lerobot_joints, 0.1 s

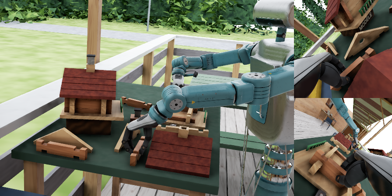R joints 69 50 -66 105 98 -50 -33, 491 -114 58, 3 24 -97, 27 93 24, 14, tips 16 31 124, 21 60 125, 4 60 125. L joints 89 37 -83 33 101 -48 -26, 706 409 31, 0 0 -100, -97 26 0, 13, tips 15 -33 124, 21 -61 125, 4 -62 125. Torso joints 251. Base. Camera 782 1443 497, -9 -96 -27, -99 7 8
{"right_j1.pos": 69.1, "right_j2.pos": 50.5, "right_j3.pos": -65.8, "right_j4.pos": 105.1, "right_j5.pos": 98.1, "right_j6.pos": -49.6, "right_j7.pos": -32.8, "right_grip.pos": 15, "right_thumb_x.pos": 15.6, "right_thumb_y.pos": 30.8, "right_thumb_z.pos": 123.7, "right_index_x.pos": 20.8, "right_index_y.pos": 59.6, "right_index_z.pos": 125.1, "right_middle_x.pos": 4.2, "right_middle_y.pos": 60.2, "right_middle_z.pos": 125.0, "left_j1.pos": 89.2, "left_j2.pos": 37.0, "left_j3.pos": -83.3, "left_j4.pos": 32.6, "left_j5.pos": 100.6, "left_j6.pos": -48.3, "left_j7.pos": -26.5, "left_grip.pos": 14, "left_thumb_x.pos": 15.1, "left_thumb_y.pos": -33.2, "left_thumb_z.pos": 124.3, "left_index_x.pos": 21.2, "left_index_y.pos": -61.3, "left_index_z.pos": 125.4, "left_middle_x.pos": 4.3, "left_middle_y.pos": -61.9, "left_middle_z.pos": 125.3, "t1.pos": 251.1, "forward.pos": 0.0, "left.pos": 0.0, "turn_left.pos": 0.0}

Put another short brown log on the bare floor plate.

{"right_j1.pos": 68.9, "right_j2.pos": 50.4, "right_j3.pos": -65.9, "right_j4.pos": 104.9, "right_j5.pos": 98.0, "right_j6.pos": -49.6, "right_j7.pos": -32.9, "right_grip.pos": 0, "right_thumb_x.pos": 16.5, "right_thumb_y.pos": 41.5, "right_thumb_z.pos": 120.8, "right_index_x.pos": 21.1, "right_index_y.pos": 53.2, "right_index_z.pos": 123.2, "right_middle_x.pos": 4.0, "right_middle_y.pos": 57.5, "right_middle_z.pos": 123.8, "left_j1.pos": 89.2, "left_j2.pos": 36.9, "left_j3.pos": -83.3, "left_j4.pos": 32.4, "left_j5.pos": 100.7, "left_j6.pos": -48.4, "left_j7.pos": -26.6, "left_grip.pos": 0, "left_thumb_x.pos": 15.9, "left_thumb_y.pos": -45.6, "left_thumb_z.pos": 120.2, "left_index_x.pos": 20.9, "left_index_y.pos": -52.3, "left_index_z.pos": 122.4, "left_middle_x.pos": 4.4, "left_middle_y.pos": -56.9, "left_middle_z.pos": 123.3, "t1.pos": 251.0, "forward.pos": 0.2, "left.pos": 0.2, "turn_left.pos": 0.0}
